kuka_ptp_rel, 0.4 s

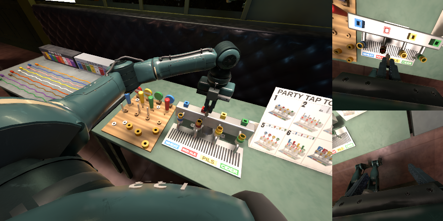R joints 9 111 13 121 -61 97 -147, 309 -368 385, 0 0 -100, 0 -100 0, 110. L joints 77 24 -71 87 77 -103 65, 501 97 222, 0 0 -100, 10 -100 0, 9. Torso joints 435. Base. Head 32 45. Camera 98 43 585, 60 37 -71, 52 -85 0

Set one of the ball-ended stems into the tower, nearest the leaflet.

R: PTP_REL {A1 0.03, A2 -0.04, A3 -0.04, A4 0.05, A5 -0.04, A6 -0.01, A7 0.03}
L: PTP_REL {A1 3.03, A2 -16.93, A3 -0.68, A4 -15.59, A5 -2.13, A6 0.10, A7 1.51}
L: GRIP(0.0)
